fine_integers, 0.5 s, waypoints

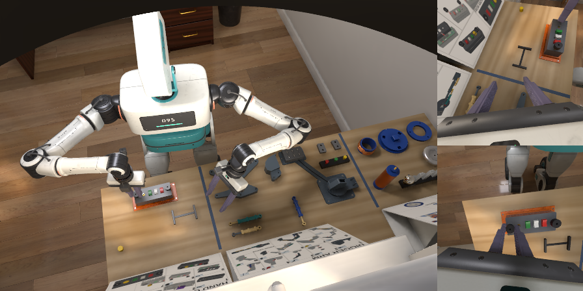R 335 -172 833, 0 0 -100, 15 99 0, 24. L 416 141 851, 25 -43 -87, -86 -51 0, 75. Base. Camera 877 108 2062, -50 5 -86, 13 99 -2
33462,-17228,83290,2336,31310,-43,2351,41580,14138,85110,24438,-13875,6524,7498,0,0,0

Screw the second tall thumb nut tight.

33488,-17327,83290,17883,25828,-23,1579,41580,14126,85113,24436,-13879,6527,7498,-7,-4,-4
